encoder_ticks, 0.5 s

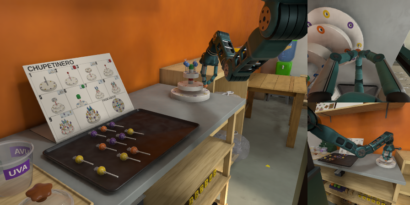R joints 71 50 71 16 -82 164, 314 -548 920, 6 2 -100, -64 76 -3, 6, tips 0 -12 152, 7 4 152, -11 7 153. Torso joints 602. Base. Camera 211 733 1237, 28 -90 -33, -95 -30 -1
2852,2618,2853,2232,1113,3911,6,0,-12,152,7,4,152,-11,7,153,602,0,0,2048

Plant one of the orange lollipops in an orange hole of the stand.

2850,2639,2888,2228,1059,3928,0,0,-9,151,4,2,150,-6,3,150,602,0,0,2048
